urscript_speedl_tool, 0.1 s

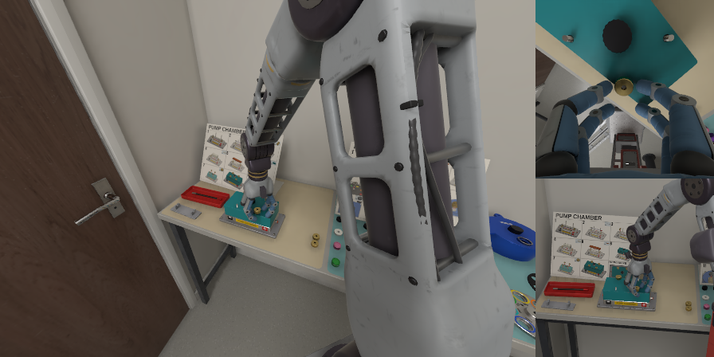R -29 442 466, 0 100 0, 93 0 37, 30, tips 18 -23 147, 18 23 146, -18 23 147, -18 -23 147. Base. Head -18 33. Camera 541, 0 54 84, 100 0 0

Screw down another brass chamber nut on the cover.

speedl(in_tool([0.004, 0.036, 0.000, 0.01, 0.01, -2.21]), a=5)
rq_move(194)
set_thumb([0.000, 0.000, 0.000])
set_index([0.000, 0.000, 0.000])
set_middle([0.000, 0.000, 0.000])
set_ring([0.000, 0.000, 0.000])
set_base([0.000, 0.000, 0.00])
set_head([0.00, 0.00])
